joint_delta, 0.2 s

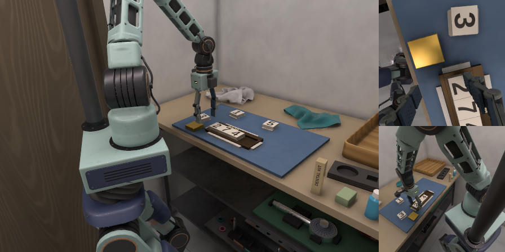R joints -77 32 -44 123 35 39 76, 334 257 88, 0 0 -100, 91 41 0, 76. Torso joints 373. Base. Camera -4 -683 531, 24 87 -44, 95 -30 -6

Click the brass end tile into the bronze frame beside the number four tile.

R456511516497513491549500 B500500500
